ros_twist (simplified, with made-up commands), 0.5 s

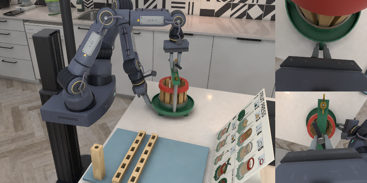R 528 -28 248, 0 0 -100, -94 -34 0, 23. L 403 -55 33, 36 7 -93, 19 -98 0, 13. Base. Camera 643 -1261 789, -21 85 -49, 97 23 -1

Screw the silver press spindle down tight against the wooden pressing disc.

right_twist: {linear: {x: 0.001, y: 0.000, z: 0.001}, angular: {x: 0.00, y: 0.01, z: 0.01}}
right_gripper: {position: 0.045}
left_twist: {linear: {x: 0.000, y: 0.000, z: 0.000}, angular: {x: 0.00, y: 0.00, z: 0.00}}
left_gripper: {position: 0.035}
cmd_vel: {linear: {x: 0.000, y: 0.000}, angular: {z: 0.000}}
